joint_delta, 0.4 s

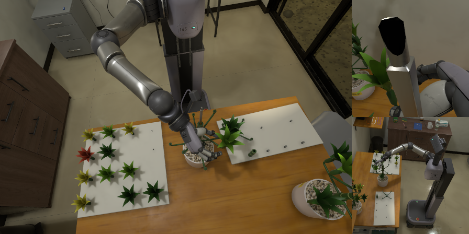R joints 99 37 78 76 104 26 -115, 665 -9 303, 6 82 -57, 99 -14 -9, 41, tips 12 13 105, 20 66 106, 5 66 105, -8 34 55. Torso joints 842. Base. Camera 826 -106 807, -48 -1 -88, 13 99 -9

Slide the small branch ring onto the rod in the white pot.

R477582582488598593322501t500499500i500500500m500500500r500500500
